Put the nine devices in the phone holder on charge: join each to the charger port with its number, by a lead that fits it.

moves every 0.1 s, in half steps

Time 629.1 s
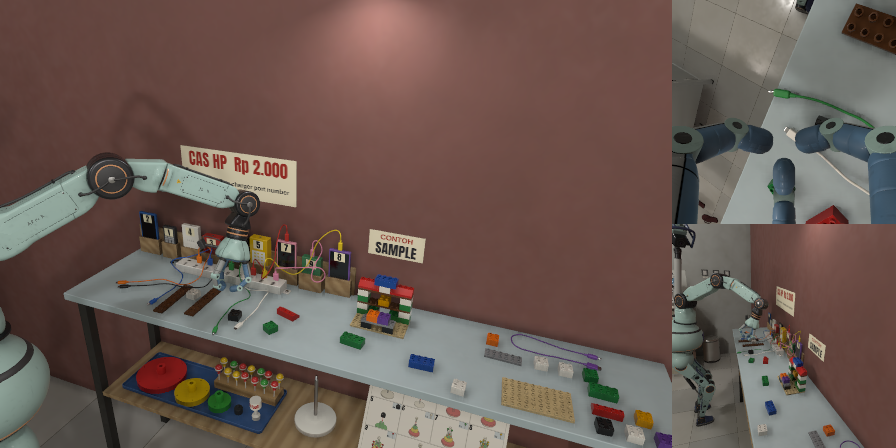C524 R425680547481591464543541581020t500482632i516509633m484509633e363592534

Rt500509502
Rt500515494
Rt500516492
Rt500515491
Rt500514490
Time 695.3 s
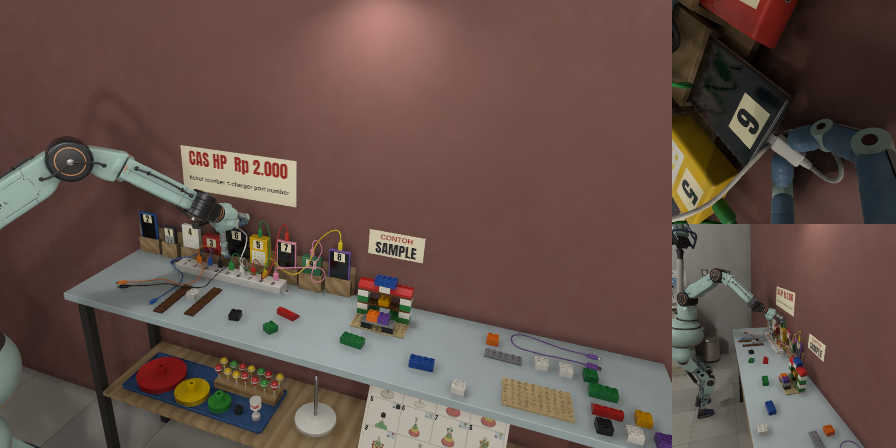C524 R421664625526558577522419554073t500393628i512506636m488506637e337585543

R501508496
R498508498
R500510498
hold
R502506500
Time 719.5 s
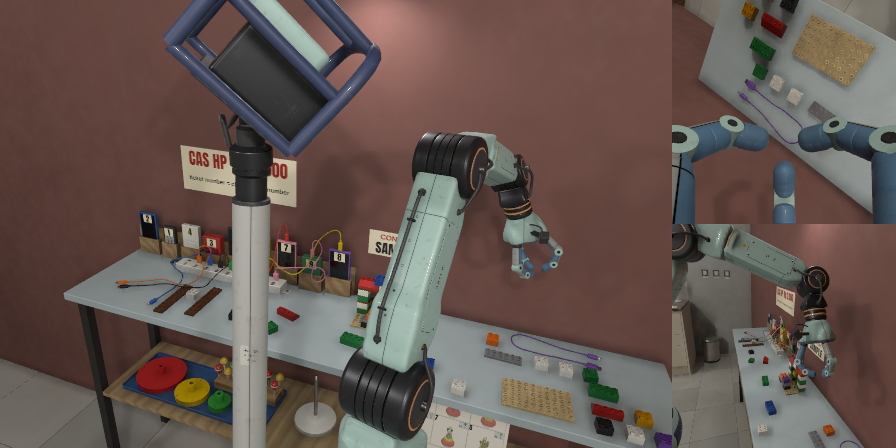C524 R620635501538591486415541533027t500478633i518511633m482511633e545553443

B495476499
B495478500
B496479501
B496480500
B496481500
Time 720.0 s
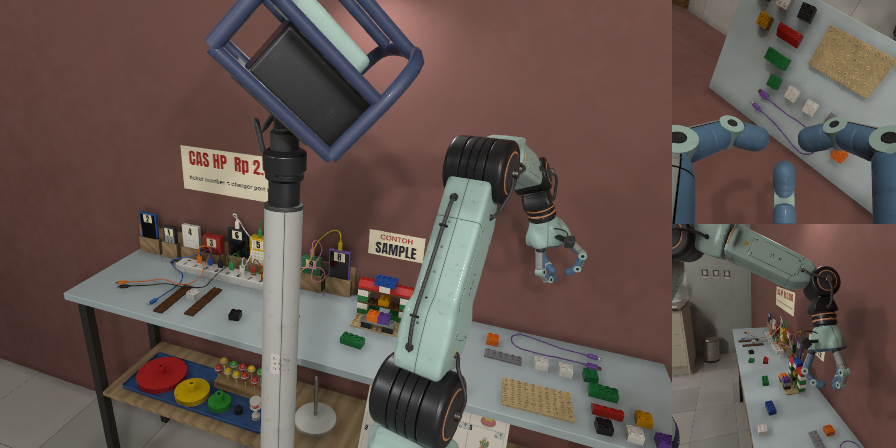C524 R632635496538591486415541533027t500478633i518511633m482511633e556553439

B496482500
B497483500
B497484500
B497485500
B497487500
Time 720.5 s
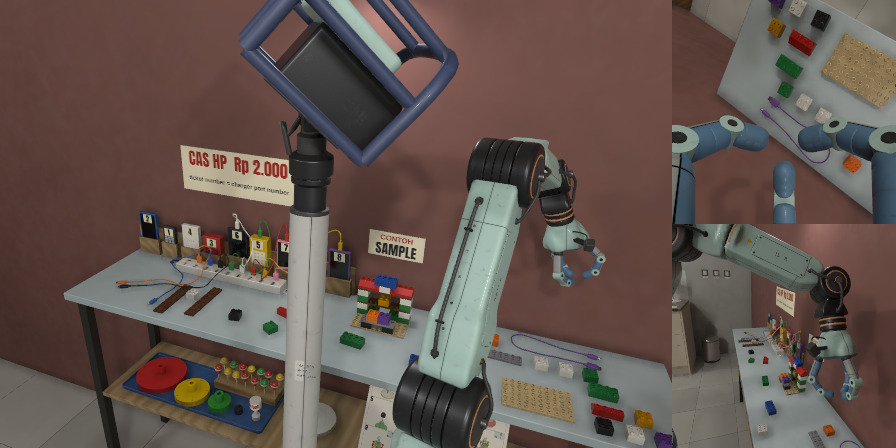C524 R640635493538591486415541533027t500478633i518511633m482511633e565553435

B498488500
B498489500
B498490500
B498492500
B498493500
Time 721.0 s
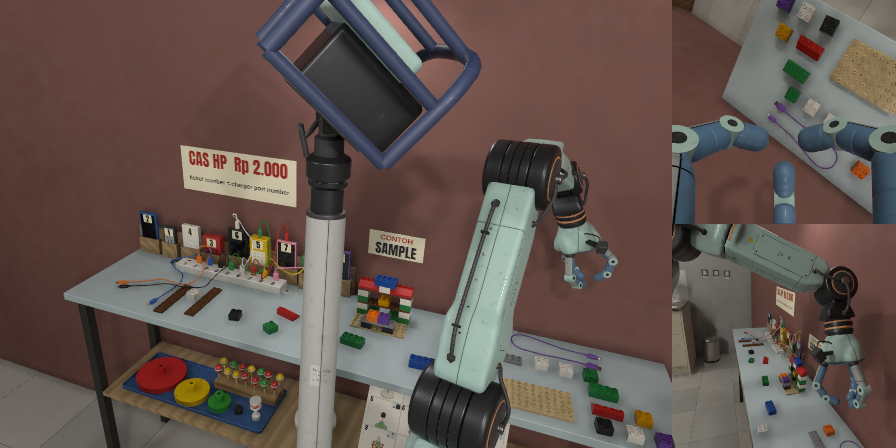C524 R645635491538591486415541533027t500478633i518511633m482511633e570553433

B499494500
B499495500
hold
B500498500
hold
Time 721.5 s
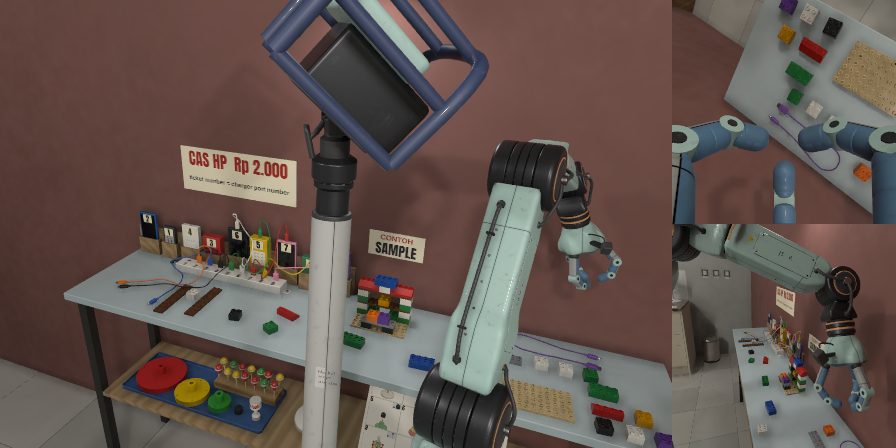C524 R647635490538591486415541533027t500478633i518511633m482511633e572553432

hold
hold
hold
R509520508
R520542515502502502500
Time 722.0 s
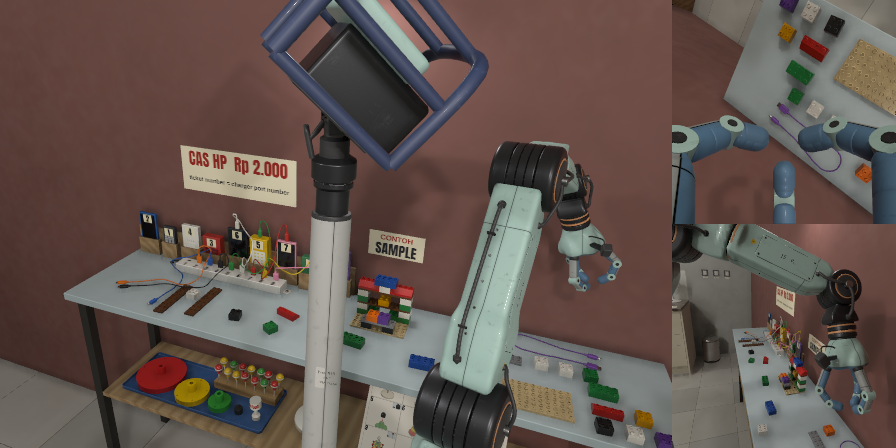C524 R648638492538592486415540534027t500478633i518511633m482511633e573554433

R530564525501504506500
R536580530503504507500
R539596535505504509500
R541600535506506511500
R541602533506506511500
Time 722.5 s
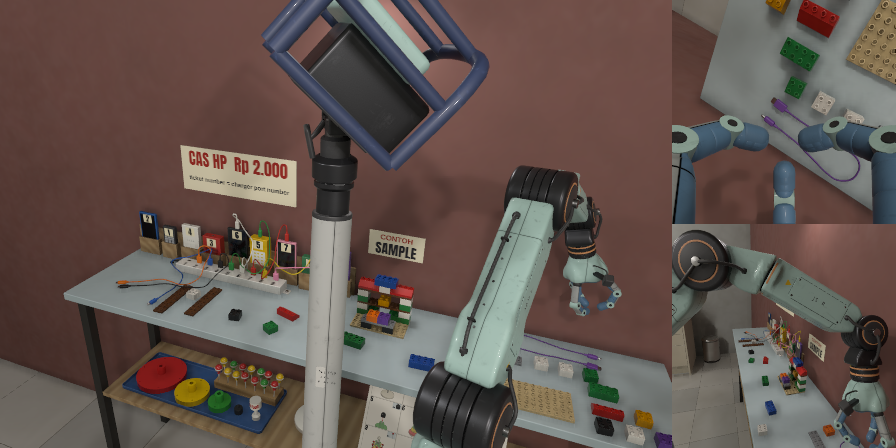C524 R658661500529595487414532539027t500478633i518511633m482511633e586567445

R539604533506506511500
R534602530505506509500
R528596525505504507500
R521580518
R514562512502502502500
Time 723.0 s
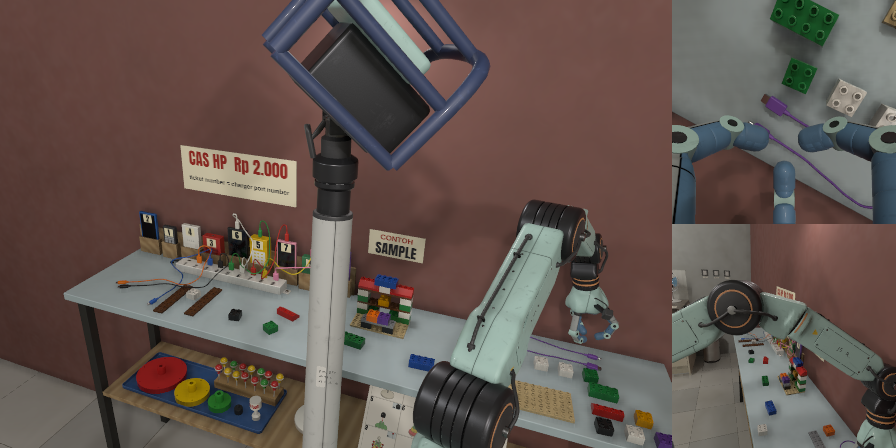C524 R665686507522597489413525543027t500478633i518511633m482511633e598586455

R509548508502502500500
R506538503
R502520500
hold
hold
hold
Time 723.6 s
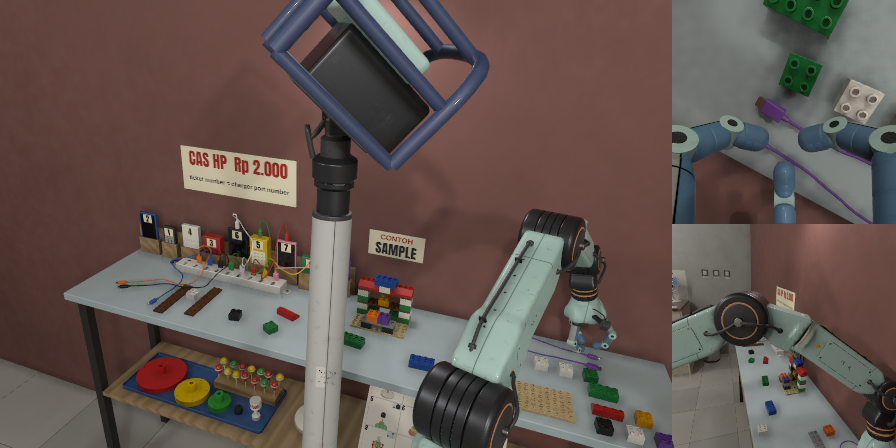C524 R666693507522597489414524544027t500478633i518511633m482511633e601592457

hold
Rt500507502i496497501m504497501
Rt500504504
Rt500509499
Rt500512494i496498501m504498501
Rt500513494i496498501m504498501
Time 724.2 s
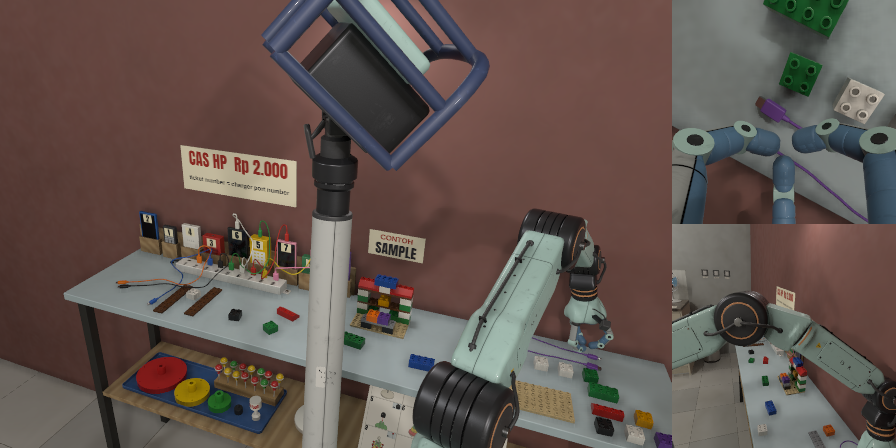C524 R666693507522597489414524544011t500490632i513507634m486508635e600592457

Rt500512493i496498501m504498501
Rt500511493i496498501m504498501
Rt500511492i496498501m504498501
Rt500511492i496497501m504497501
Rt500510491i496497500m504497500
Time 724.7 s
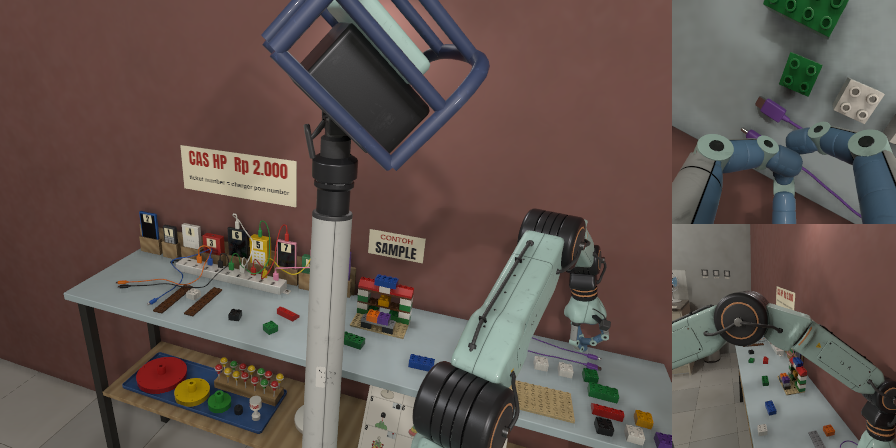C524 R666693507522597489414524544002t500507621i509505636m491505636e600592457

Rt500510491i496497501m504497501
Rt500509490i496498500m504498500
Rt500508492i496499501m502500502
Rt500508491i500501502m500501502
Rt500507492i501501503m499501503
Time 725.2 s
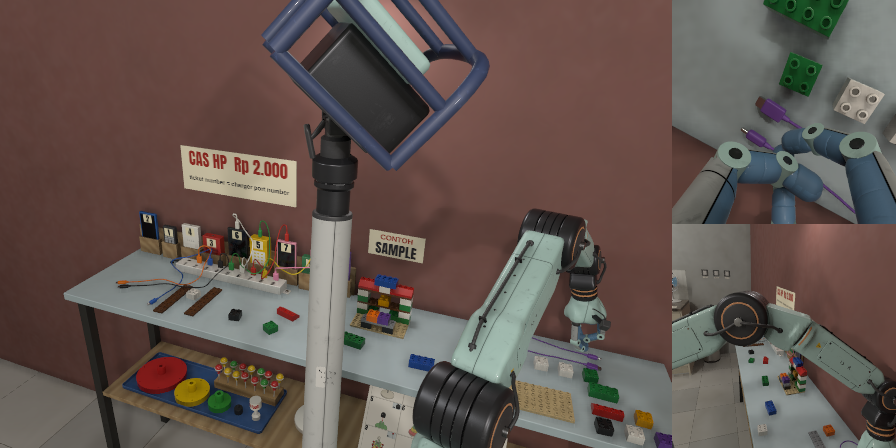C524 R666693507522597489414524544008t500520607i507503639m492504639e600592457

Rt500507492i502502503m499501503
Rt500506493i502502503m499501503
Rt500504496i502502503m498502503
Rt500502499i502501503m497502503
Rt500501501i503501503m497502503
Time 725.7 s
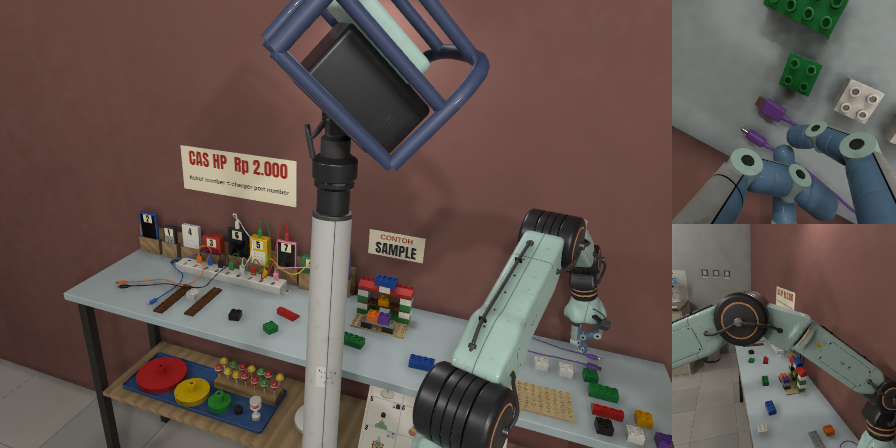C524 R666693507522597489414524544018t500527600i510506644m490506644e600592457

Ri503501503m497502503
Rt500500497i503502502
Rt500499498
Ri501501501
Rt500499499
R500504500
R502520500t500501500
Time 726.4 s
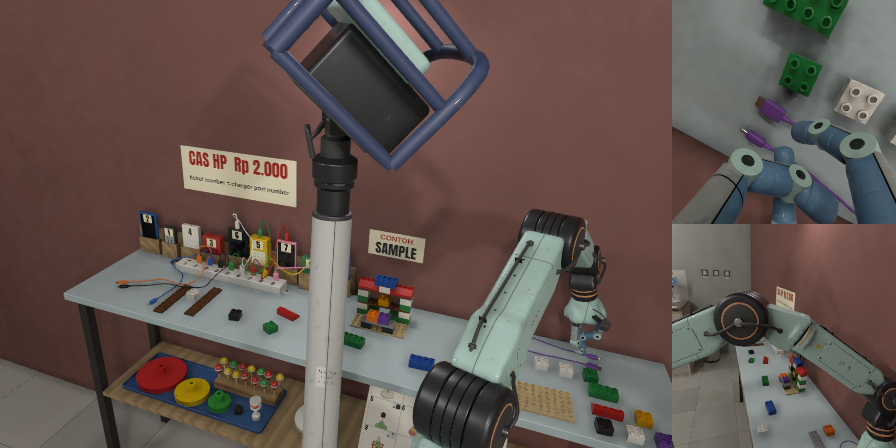C524 R666693507522597489414524544022t500527598i513508647m487508646e601592457

R506538503500498500500
R506544501t500501502
R504536501t500500502
R503526496t500500502
R505514497t500500503
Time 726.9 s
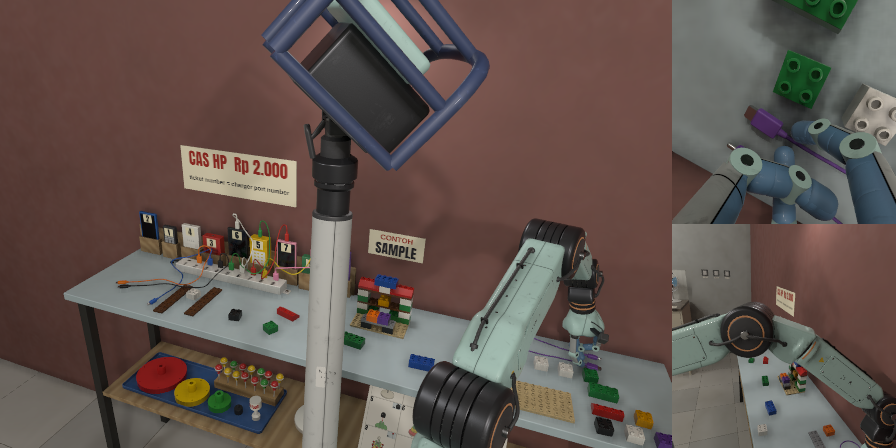C524 R667702507522597489413524543023t500528601i513508647m487508646e603597458

R509508495
R511504494
R515500492t500500499
R520500489t500500498
R525500486
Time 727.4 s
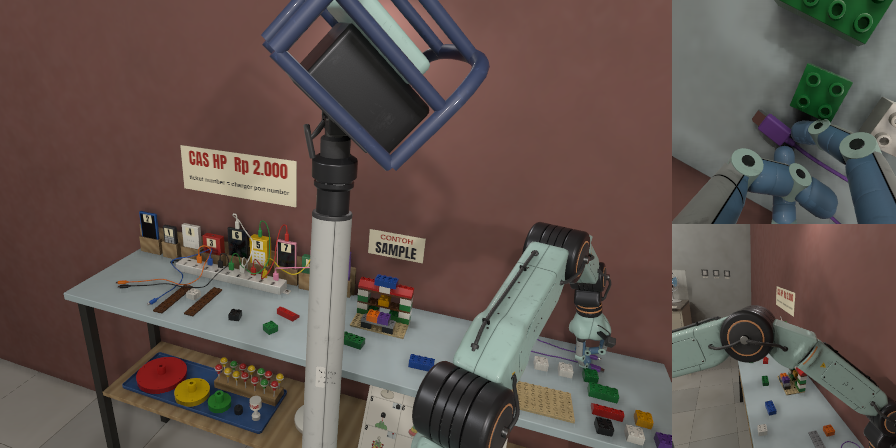C524 R671703505522597489413524543023t500528601i513508647m487508646e605599458

R529500485
R533500483t500500501i502499500
R535500482i503498500
R531502483t500500502i506497501
R527502484i509497502
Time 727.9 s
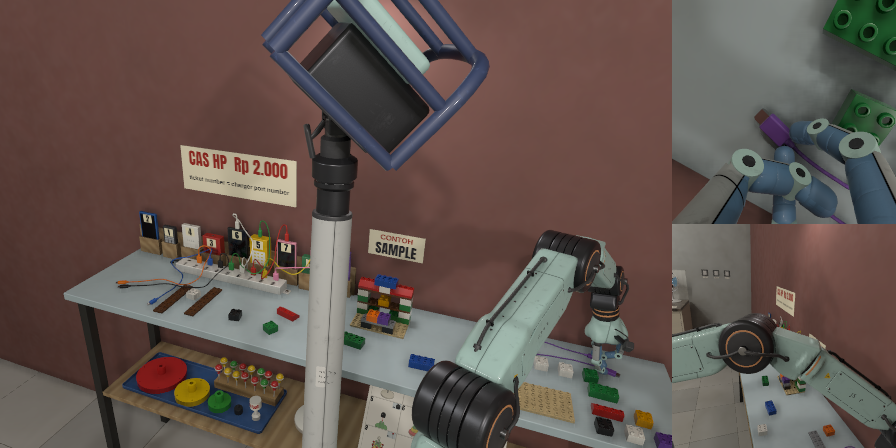C524 R680703501521597489413524544023t500528602i514506646m487508646e609602455

R513492494t500500498i506499502
R500480502i499502500
R496468501i496502499
R500460500
R500472498
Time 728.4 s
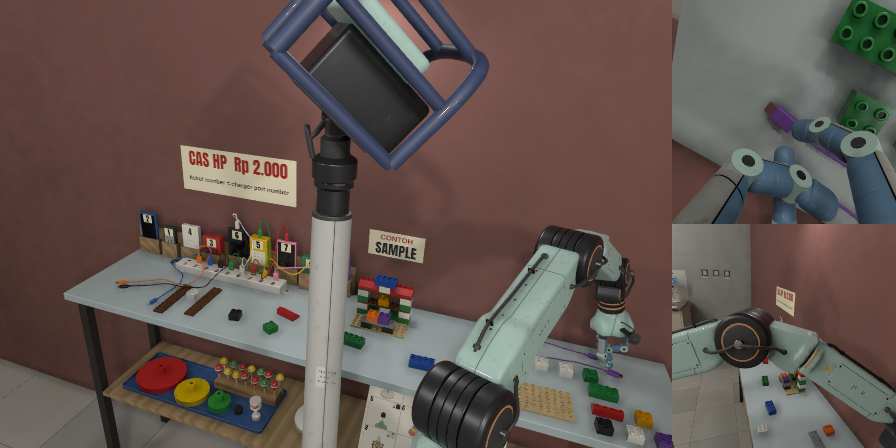C524 R681696501522597490413524543023t500528600i515507647m487508646e609599454

R500488500t500500501
Rt500500502
hold
hold
hold
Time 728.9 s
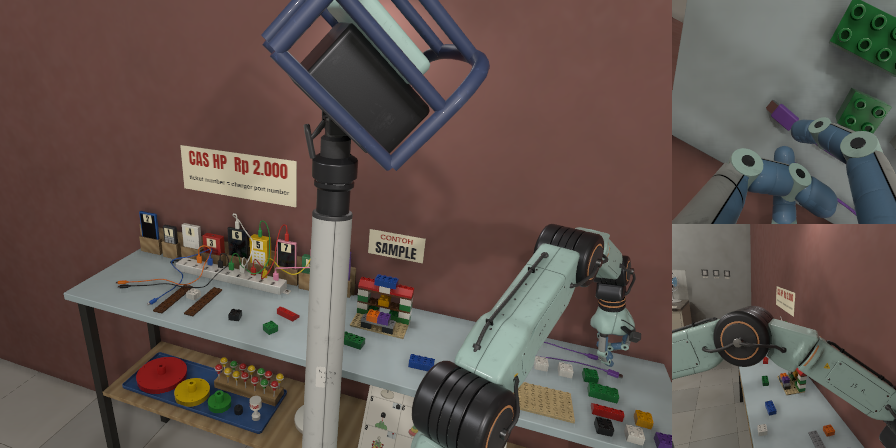C524 R681695500522597489413524543023t500528602i514507647m487508646e609598454

R498508502500512500500
R495518505500522500500t500500499
R493522507500526500500
R493522505500524500500t500500501
R496522501500514500500
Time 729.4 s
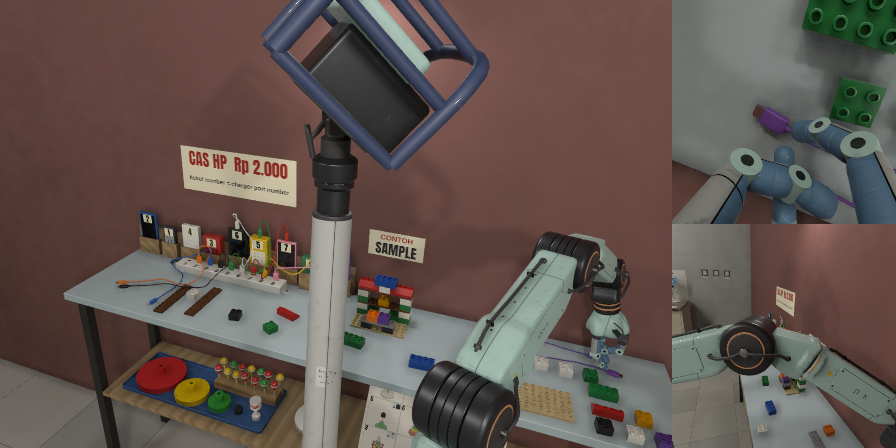C524 R679700502519597485423524559023t500528602i514507647m487508646e609603456

R500524498500500500500
R505516493500482500500
R510506489500470500500
R516500488500472500500t500500499i500501501
R522500489500478500500
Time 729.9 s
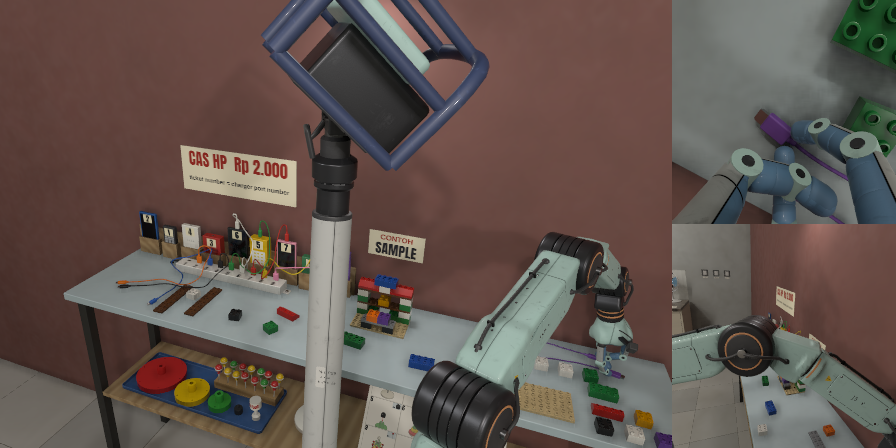C524 R682703499521597489414524544023t500528602i514508647m487508646e610603455

R528502490500484500500
R528500490500490500500
R515490494
R502482500498498498500
R504478499495500491500
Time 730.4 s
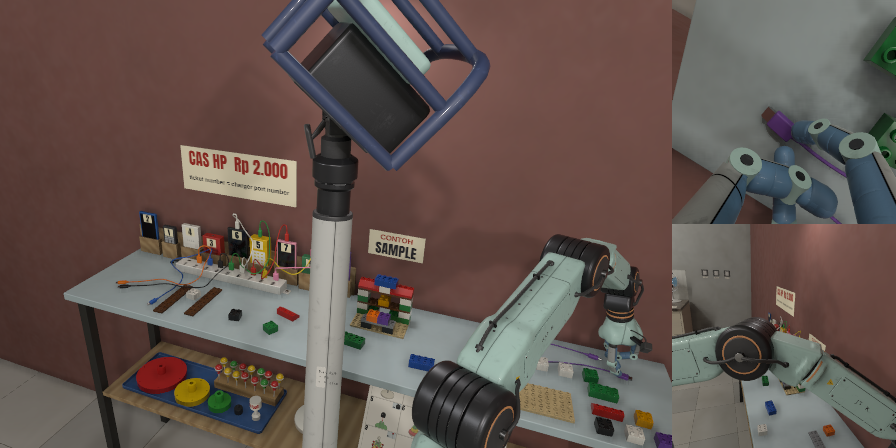C524 R686700498523597490411526538023t500528602i513508647m487508646e612603453

R515480492493500483500
R522482489491500478500
R522482491491500480500
R513488494494500487500
hold
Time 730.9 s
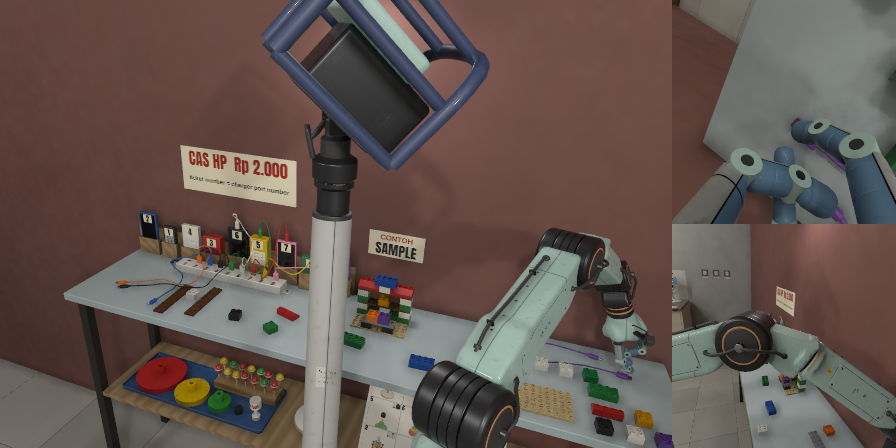C524 R691696496537591484416541536023t500528602i513508647m487508646e610600454

hold
hold
hold
hold
R498502500
hold
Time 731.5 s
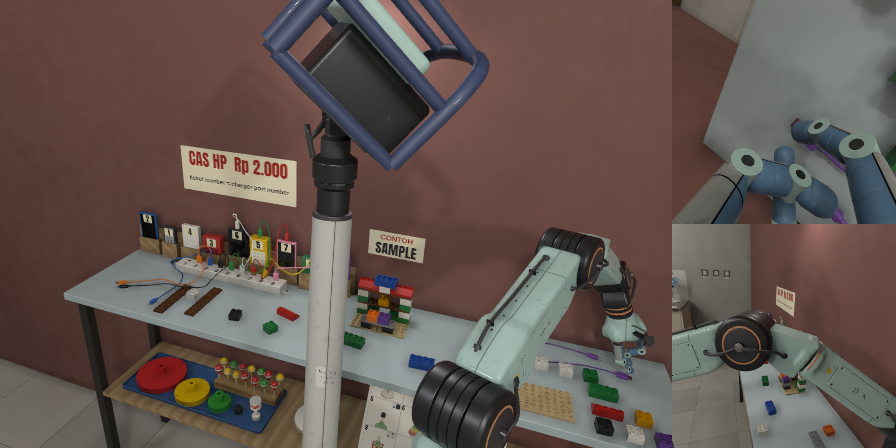C524 R691696496537591484416541536023t500528602i513508647m487508646e609600454

hold
hold
Rt500476524i498499487m503498486
Rt500456529i505503486m492504489
Rt500457525m492504490
Rt500471512i507504495m492504496
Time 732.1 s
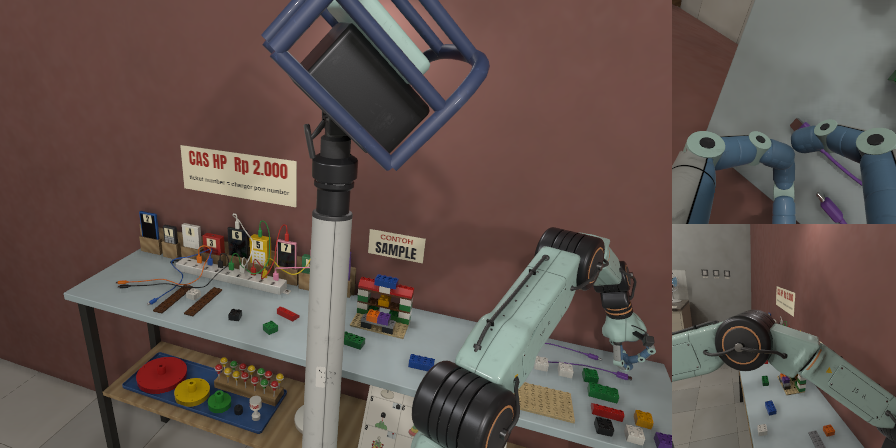C524 R691696496537591484416541536013t500492629i515509634m484509635e609600454

Rt500486504
hold
hold
Rt500504505
Rt500506503
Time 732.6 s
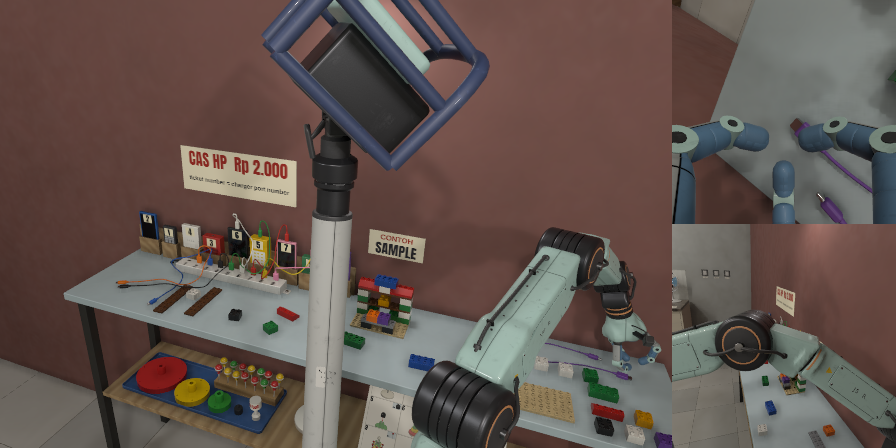C524 R691696496537591484416541536026t500479634i518511633m482510633e609600454

Rt500512495
Rt500513495
Rt500512494
Rt500512493
Rt500511493
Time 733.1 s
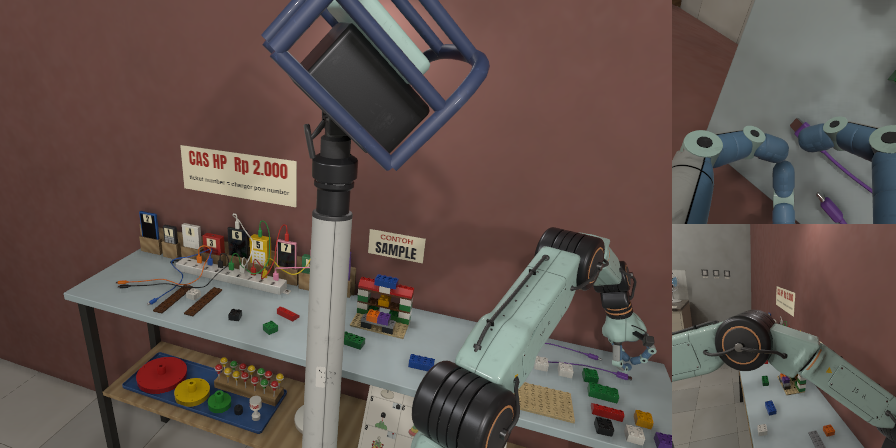C524 R691696496537591484416541536014t500496629i518511633m482510633e609600454

Rt500511492
Rt500510492
Rt500510491
Rt500510491
Rt500509490
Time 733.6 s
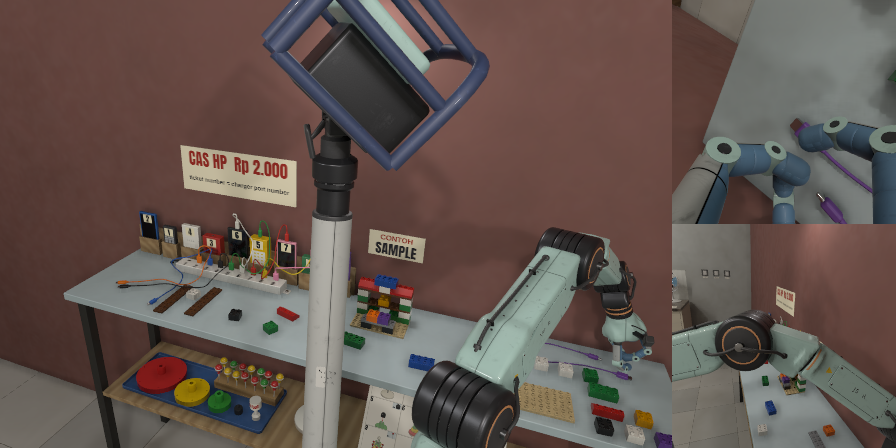C524 R691696496537591484416541536020t500513616i518511633m482510633e609600454

R500504500500502500500t500508491
R496520499500510500500t500507491
R492536499500516500500t500507492
R494538499500512500500t500506492
R496532499502506500500t500505494
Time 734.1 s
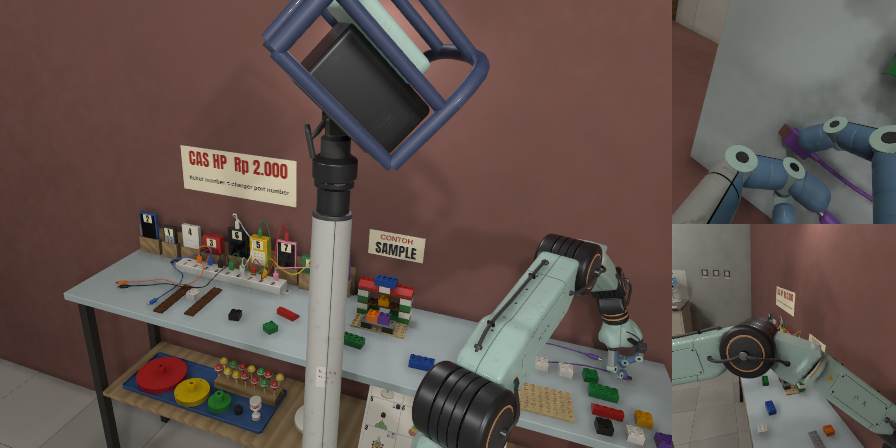C524 R690702496536591481419541542028t500524602i518511633m482510633e610604455

R498524500
R500518500500502500500t500502499
R500512500t500501501
Rt500501502
Rt500501502m500501500
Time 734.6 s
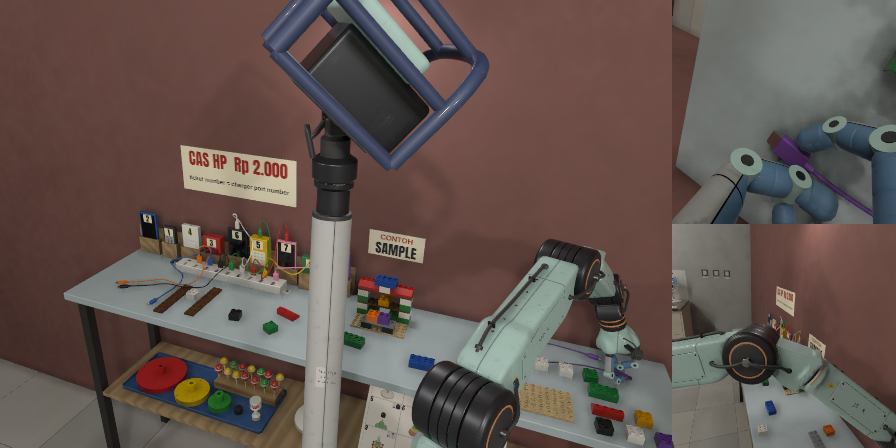C524 R689706495535592481420540544030t500528600i518510632m482510632e611607456

Rt500501502
hold
R502504502500504500500t500499498
R502506502500508500500t500499499
Rt500499499m499501501
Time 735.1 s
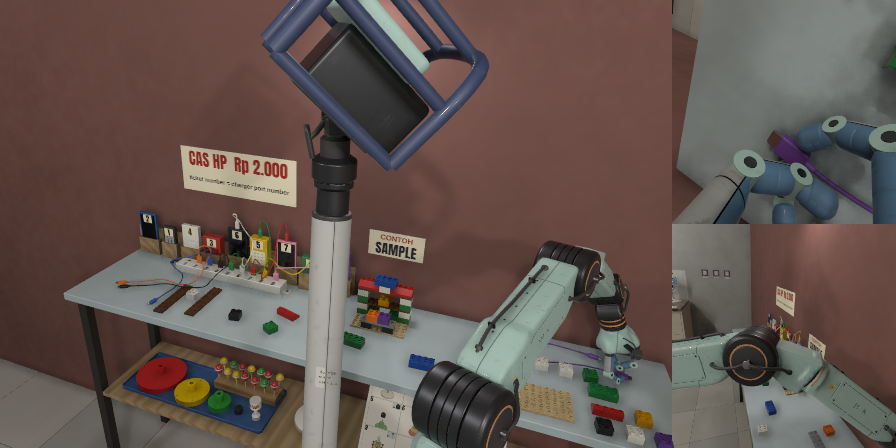C524 R689707496535592480421540546030t500528601i518509632m482510632e611608456

hold
hold
R500500500
R500498500500498500500
R500498500
hold
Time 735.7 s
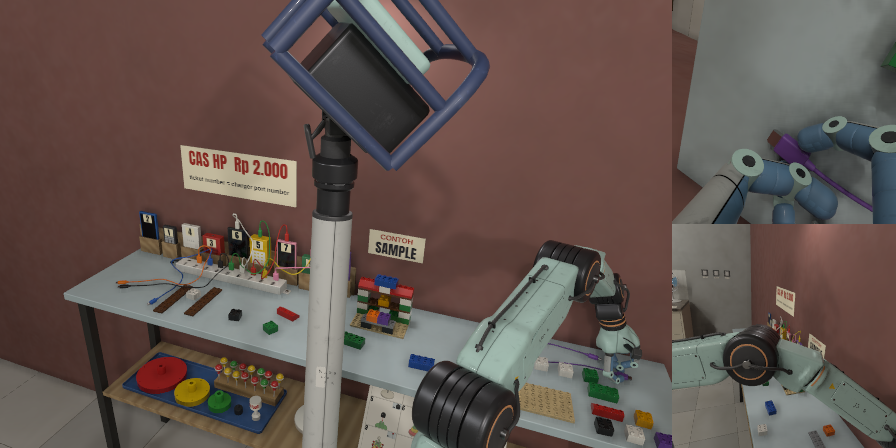C524 R689706496535592480421540546030t500528601i518510632m482510633e611608456

Rt500500498
hold
hold
Rt500499499
R502498500
Rt500500501
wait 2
Rt500501501i496498501m504498501
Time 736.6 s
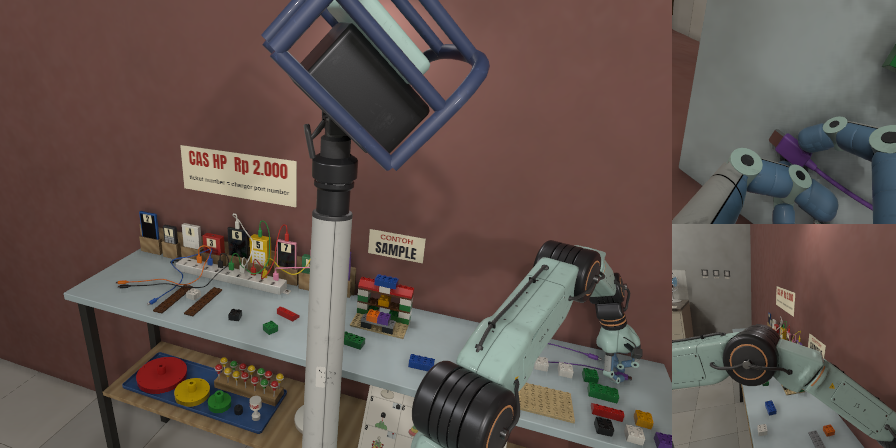C524 R689706496535592480421540546030t500528600i518510632m481511633e611608456

Rt500501502i494496497m506497498
Rt500501502i493496495m507496495
Rt500500502i493496495m507496495
Rt500499499i492497495m508497495
Ri492498495m509499495
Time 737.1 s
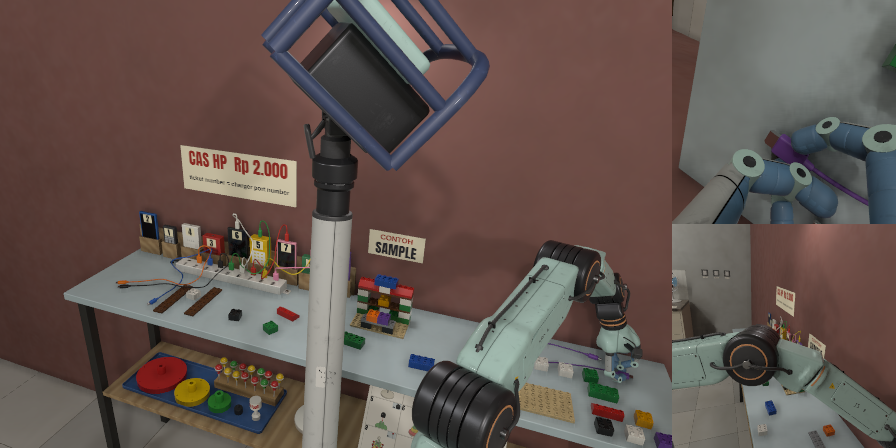C524 R689706496535592480421540546025t500528601i515506631m484507631e611608456

hold
hold
hold
Ri492500496
R500494500
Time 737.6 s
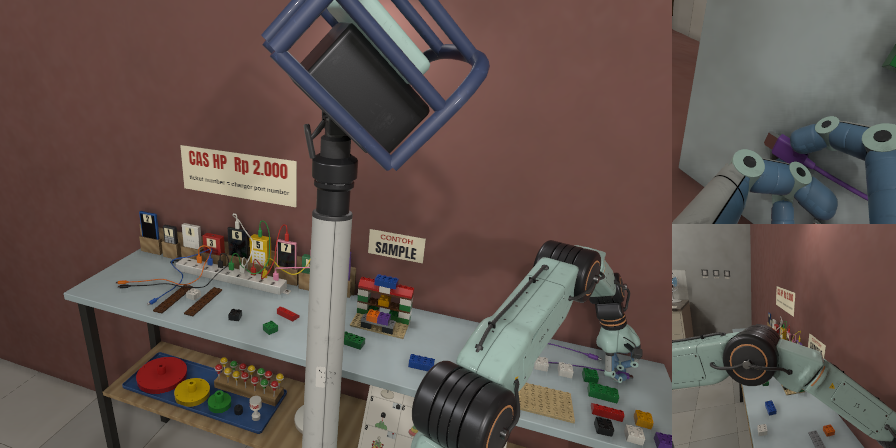C524 R689706496535592480421540546024t500527600i515505631m485507631e611608456

R500480500500500498500
R500464500502502498500
R498446502506506501500
R495430503513514504500
R489412506521524510500
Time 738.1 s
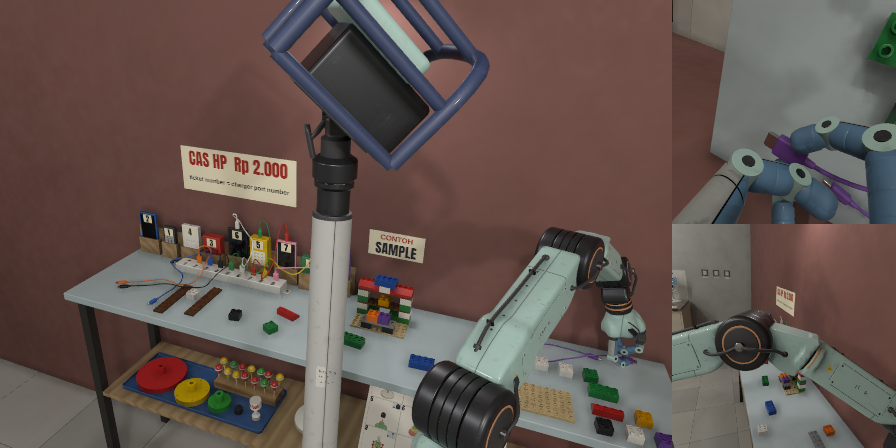C524 R689692496532593484424536555024t500527600i515505631m485507631e609600454

R485404508528532517500
R480406511531534521500
R478414511532532526500
R478422513532530530500
R478424513533528532500
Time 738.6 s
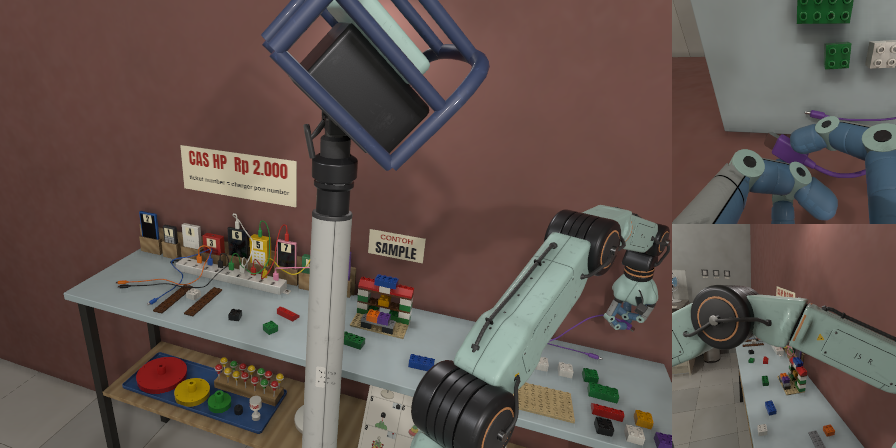C524 R682669500510599505441502581024t500527600i515505631m485508631e609588446

R478428513533526534500
R476430510533524534500
R476432512535522536500
R476434512535518536500
R475434514534514538500
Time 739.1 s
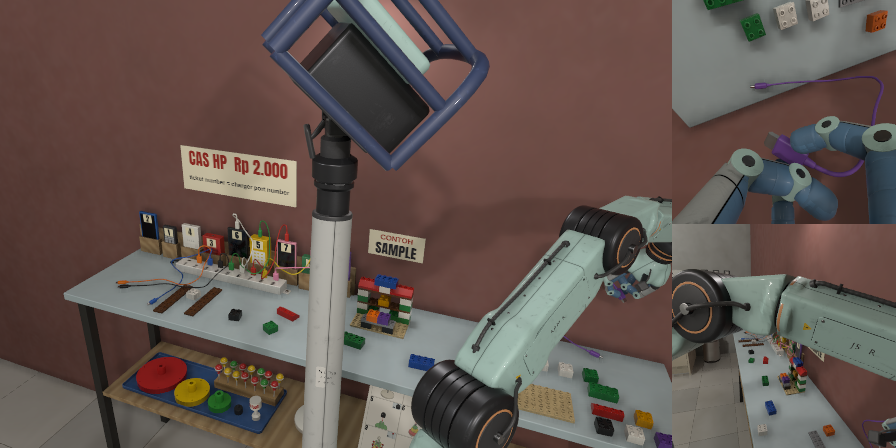C524 R675650504484592535465461585024t500527600i515505631m485508631e611583438

R473432514536512540500
R471430513536510540500
R470428511536508540500
R468424509536506538500
R468418507538504539500
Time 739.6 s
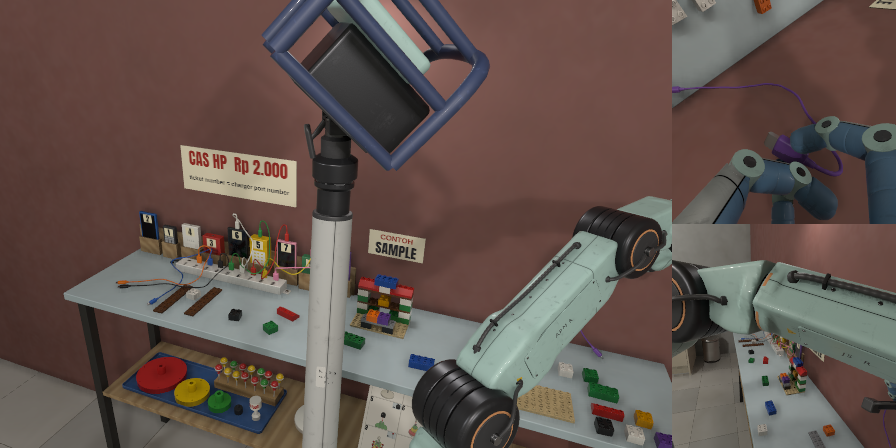C524 R666629509459565564492428569024t500527600i515505631m485508631e614580431

R469412505538500537500
R467408505536498530500
R467402505529496519500
R464400500523496508500
R461400490515498496500
